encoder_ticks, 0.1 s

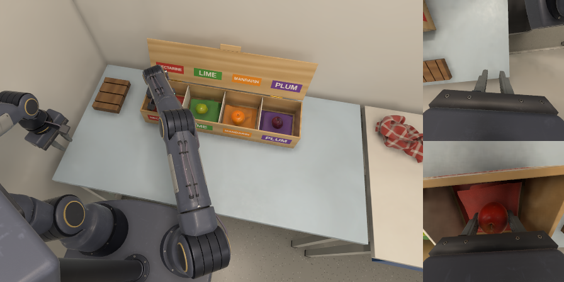R joints -27 87 -3 34 -19 64 35, 628 103 37, 11 0 -99, 0 100 0, 61. L joints 18 -8 5 124 -21 61 74, 291 319 242, 0 -1 -100, -98 20 0, 26. Torso joints 566. Base. Camera 37 -225 1003, 42 8 -90, 19 -98 0
1736,3033,2014,2433,1828,2781,2450,61,2258,1958,2103,3454,1808,2744,2895,26,566,0,0,2048

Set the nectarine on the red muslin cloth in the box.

1737,3035,2014,2429,1829,2783,2449,58,2257,1957,2103,3454,1808,2744,2895,26,566,0,0,2048
